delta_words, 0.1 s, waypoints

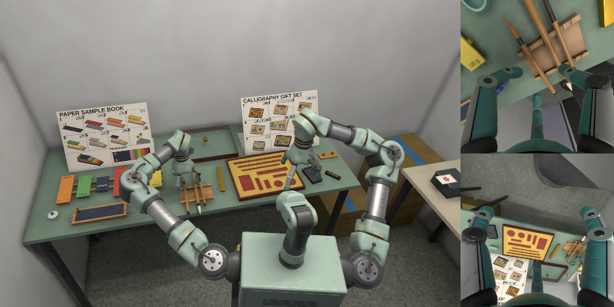R 251 843 812, 0 100 0, -100 0 5, 142, tips 0 -82 147, 71 41 147, -71 41 147. L -188 1058 970, 0 100 0, 98 0 19, 63, tips 0 47 147, 31 -18 147, -31 -18 147. Base. Camera 1159, 1 67 74, 100 -1 0

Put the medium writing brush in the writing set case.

R right 0 tipaway 0 L left 8 down 48 ccw 2 close 21t500484500i492505500m508505500
